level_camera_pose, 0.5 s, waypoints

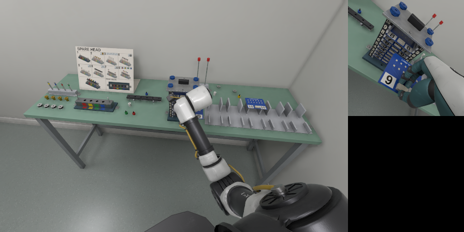R 86 529 533, 0 100 5, 12 -5 99, 9, tips 15 33 124, 24 57 126, 6 58 125, -10 42 56, -22 42 51. Base. Head -28 45. Camera 713, 0 71 70, 100 0 0
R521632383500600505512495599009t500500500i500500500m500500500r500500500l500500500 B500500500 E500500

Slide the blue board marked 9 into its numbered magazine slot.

R508629391501600505511495599000t502516495i498493497m500493497r500499501
